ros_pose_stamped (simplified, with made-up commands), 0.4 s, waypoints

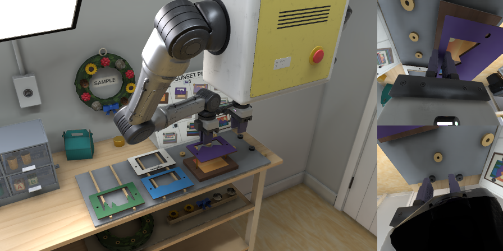R 304 -177 113, 0 0 -100, 100 -2 0, 36. L 305 -18 102, 0 1 -100, -100 1 0, 13. Base. Camera -609 592 814, 74 -43 -51, -50 -87 1
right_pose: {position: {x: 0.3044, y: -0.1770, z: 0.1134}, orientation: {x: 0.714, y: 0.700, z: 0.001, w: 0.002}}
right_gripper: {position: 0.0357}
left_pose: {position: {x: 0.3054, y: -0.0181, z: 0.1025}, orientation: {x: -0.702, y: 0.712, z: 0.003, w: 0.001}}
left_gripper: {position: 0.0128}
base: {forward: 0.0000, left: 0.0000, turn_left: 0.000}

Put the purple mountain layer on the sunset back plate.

right_pose: {position: {x: 0.3044, y: -0.1771, z: 0.1134}, orientation: {x: 0.714, y: 0.700, z: 0.001, w: 0.002}}
left_pose: {position: {x: 0.3059, y: -0.0181, z: 0.0920}, orientation: {x: -0.702, y: 0.712, z: 0.003, w: 0.001}}
left_gripper: {position: 0.0004}
base: {forward: 0.0001, left: 0.0001, turn_left: 0.000}
